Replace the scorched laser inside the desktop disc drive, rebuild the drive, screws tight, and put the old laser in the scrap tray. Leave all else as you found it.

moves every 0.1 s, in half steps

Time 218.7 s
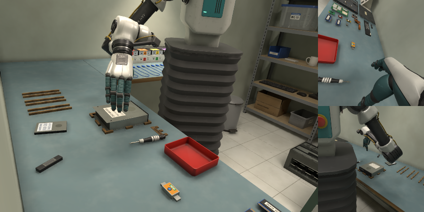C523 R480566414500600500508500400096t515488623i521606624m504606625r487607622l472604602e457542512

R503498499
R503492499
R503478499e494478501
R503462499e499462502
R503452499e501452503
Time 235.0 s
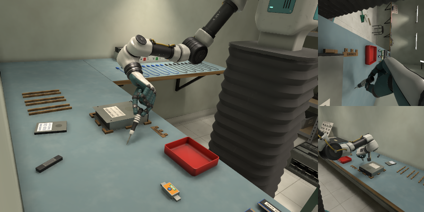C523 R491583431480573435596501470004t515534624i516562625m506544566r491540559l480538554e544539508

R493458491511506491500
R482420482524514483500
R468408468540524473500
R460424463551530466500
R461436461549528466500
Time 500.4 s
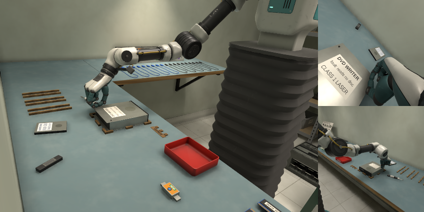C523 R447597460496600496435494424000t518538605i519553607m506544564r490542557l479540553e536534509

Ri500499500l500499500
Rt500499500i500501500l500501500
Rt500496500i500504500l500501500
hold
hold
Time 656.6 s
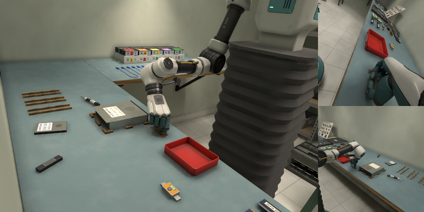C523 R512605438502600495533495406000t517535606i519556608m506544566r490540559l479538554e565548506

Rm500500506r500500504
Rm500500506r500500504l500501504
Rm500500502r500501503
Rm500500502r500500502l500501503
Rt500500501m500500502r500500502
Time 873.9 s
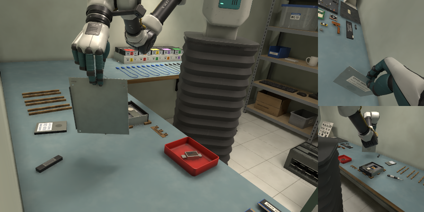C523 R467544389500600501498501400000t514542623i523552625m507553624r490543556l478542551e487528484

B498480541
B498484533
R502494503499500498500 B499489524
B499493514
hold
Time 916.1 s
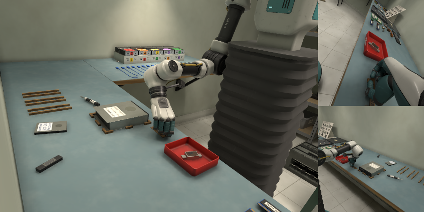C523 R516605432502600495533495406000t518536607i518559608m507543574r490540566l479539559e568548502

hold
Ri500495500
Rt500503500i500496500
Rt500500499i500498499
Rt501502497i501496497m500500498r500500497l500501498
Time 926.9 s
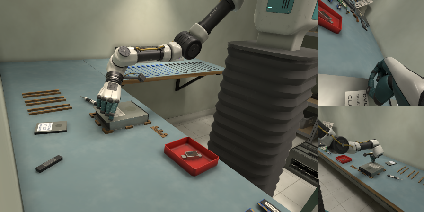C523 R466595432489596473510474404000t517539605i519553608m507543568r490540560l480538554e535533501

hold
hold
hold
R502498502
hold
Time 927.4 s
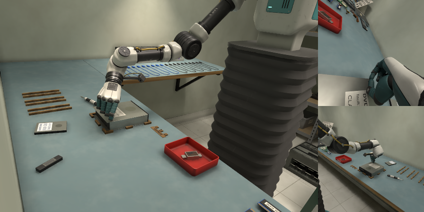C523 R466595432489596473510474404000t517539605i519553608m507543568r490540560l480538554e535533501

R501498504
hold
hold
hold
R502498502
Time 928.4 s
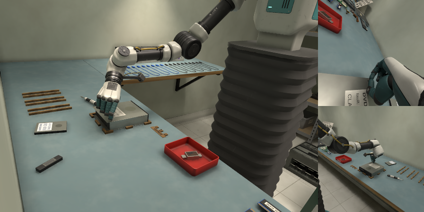C523 R465595433489596473510474404000t517539605i519553608m507543568r490540560l480538554e534532501

hold
R502498502
hold
R501498504
hold
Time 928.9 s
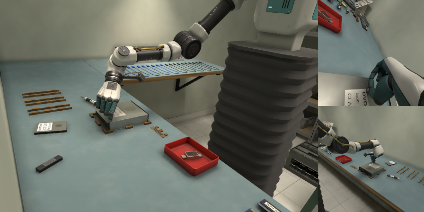C523 R465595433489596473510474404000t517539605i519553608m507543568r490540560l480538554e534532501

hold
R504496499
Rl500499500
hold
hold
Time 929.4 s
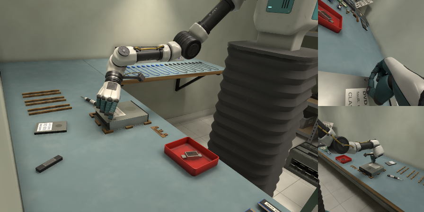C523 R465595433489596473510474404000t517540605i519552607m507543568r490540560l479538554e534532502

hold
R508490501504500513500t500498501i499504500m499500505r500500504l500501503
R514484504508498527500t501494501i499509501l500501504
R520486505510498540500t500494501m500500505
R518492505514498544500r500500502
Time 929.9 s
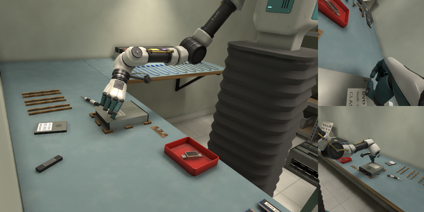C523 R467593434470593479515483403002t517534606i518560608m506543573r490540564l479538558e542538506

R520498503514498546500r500500502l500500501
R516498502512498544500m500501501
R512498502508498529500l500501501
hold
hold
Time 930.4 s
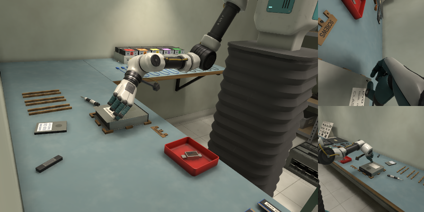C523 R469593435447583485519495402004t517533606i518561608m507544575r491540566l479539559e554545507

hold
hold
R500500500
R500506500
R500506500
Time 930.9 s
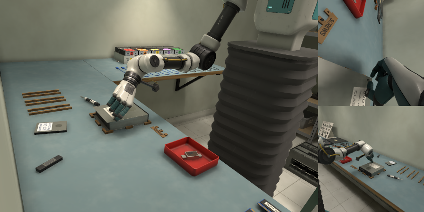C523 R468594435447584485519495402004t517533606i518561608m507544575r491540566l479539559e554544507

R502506500
hold
hold
hold
R504496499
R506498499
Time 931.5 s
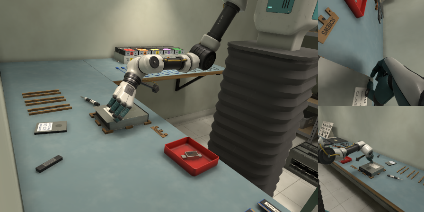C523 R468595435447584485519495402004t517533606i518561608m507544575r491540566l479539559e554544507

hold
R504498501
hold
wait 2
R502498498
R502500498
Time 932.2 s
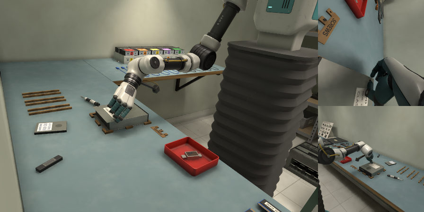C523 R469596435447584485519495402004t517533606i518561608m507544575r491540566l479539559e554545507

hold
hold
Rt501500501
hold
hold
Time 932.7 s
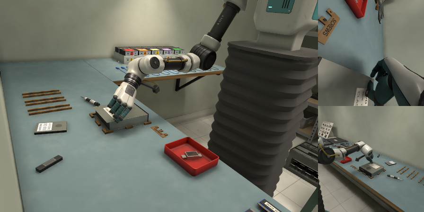C523 R469596435447584485519495402004t517534606i518561608m507544575r491540566l479539559e554545507

Rt502500501
hold
hold
hold
hold
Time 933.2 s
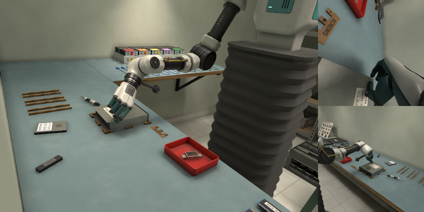C523 R469595435447584485519495402004t517534606i518561608m507544575r491540566l479539559e554545507

hold
hold
Rt502501501
hold
Rt502501500
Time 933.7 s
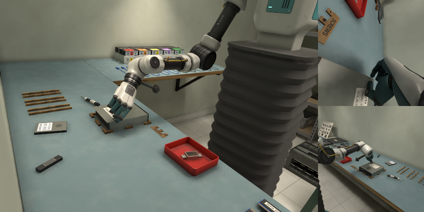C523 R469595435447584485519495402003t518534607i518561608m507544575r491540566l479539559e554545507

hold
hold
hold
Rt501499501
hold
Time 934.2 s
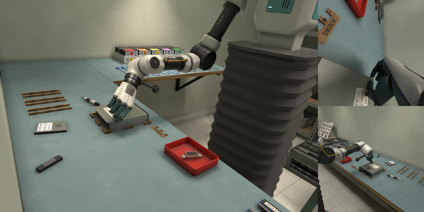C523 R469595435447584485519495402003t518535606i518561608m507544575r491540566l479539559e554545507

hold
hold
R502496500t501499501
R502490500
R502482500t501499501
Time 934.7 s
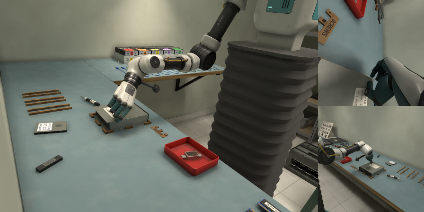C523 R469595435447584485519495402004t519534607i518561608m507544575r491540566l479539559e554545507

R502476500t500499500
Rt499500500
Rt499500499
R502496498
hold
R502494498500506498500i500499499
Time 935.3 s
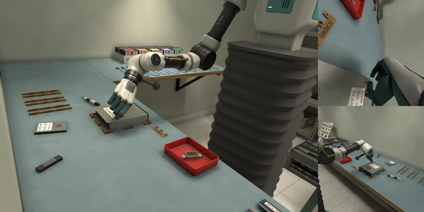C523 R469592435447584485519495402004t518534606i518561608m507544575r491540566l479539559e554545507

R498492502498532484500t500501500
R496488501497558467500i500499500
R492486501495572461500
R493488503495576461500
R495490503489580466500
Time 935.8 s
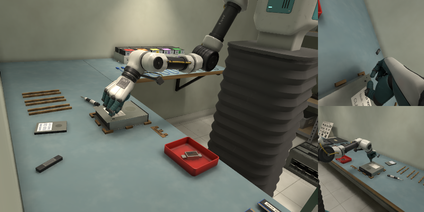C523 R468591437472596504463493407003t518534606i518560608m507544575r491540566l479539559e555544500

R500492502483582475500
R502494502480582481500
R504494503480582481500
R502496502480582483500
R502496502478582487500
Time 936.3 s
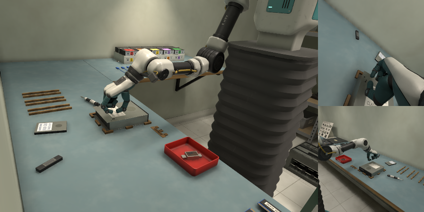C523 R468590437492600500409493459003t518534606i518560608m507544575r491540566l479539559e560545493

R504498503477582493500
R504500503476584499500
R506500503475584503500
R506500501475582505500
R506502501477582505500
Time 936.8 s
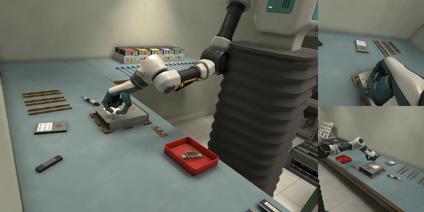C523 R469591437487598484406493534003t518534606i518560608m507544575r491540566l479539559e563544486

R506504501479584507500
R506506501482584512500
R505506497486582516500
R505506497488580516500
R505506497488576514500
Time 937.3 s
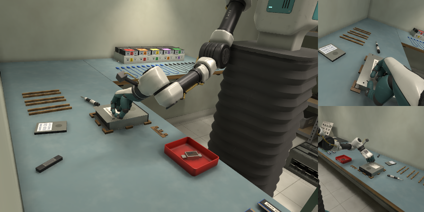C523 R469593437464593488455494589003t518534606i518560608m507544575r491540566l479539559e558536473

R504502499493552509500
R504498501497522504500
hold
hold
R502502500
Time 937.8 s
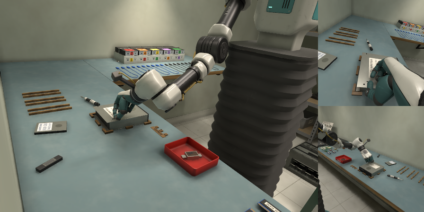C523 R469594437460591493470495595003t518534606i518560608m507544575r491540566l479539559e554530467

R502508500
R502508500
R502506500
hold
hold
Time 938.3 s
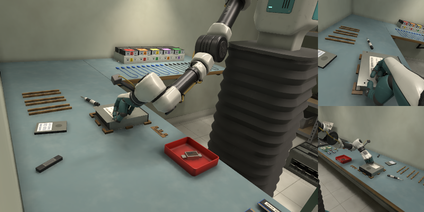C523 R469596437460591493470495595003t518534606i518560608m507544575r491540566l479539559e553529466

hold
R502498500
R500498498
R500498498
hold
hold
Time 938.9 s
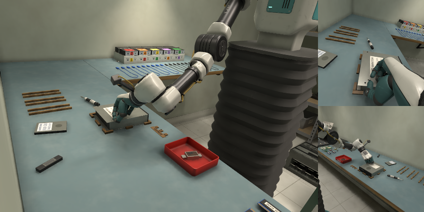C523 R468596437460591493470495595003t518535606i518560608m507544575r491540566l479539559e552528466

hold
hold
R504498501t499499501
R504500501
hold
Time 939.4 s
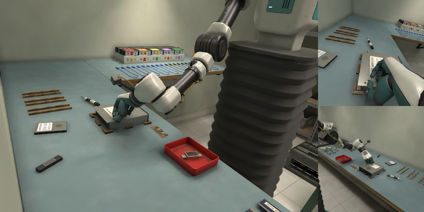C523 R468596437460591493470495595003t518535606i518560608m507544575r491540566l479539559e552528466

hold
hold
hold
hold
Rt498498501
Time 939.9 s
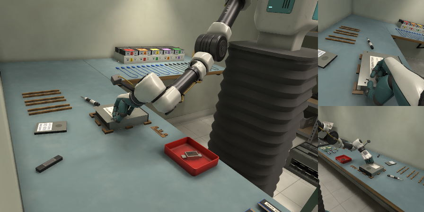C523 R468596437460591492470495595002t518535606i518560608m507544575r491540566l479539559e552528466

hold
hold
hold
hold
hold
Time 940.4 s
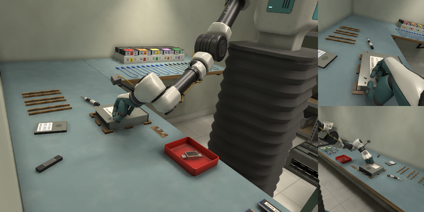C523 R468596437460591492470495595003t518535606i518560608m507544575r491540566l479539559e552528466

hold
hold
Rt498498501
hold
hold
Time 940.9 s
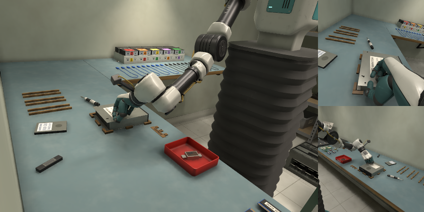C523 R468596437460591492470495595003t518534606i518560608m507544575r491540566l479539559e552528466

hold
hold
Rt498498502
hold
Rt498497502
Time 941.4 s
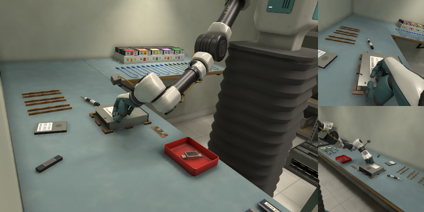C523 R468596437460591492470495595003t517534606i518560608m507544575r491540566l479539559e552528466

hold
hold
R504500501
hold
Rt499498501
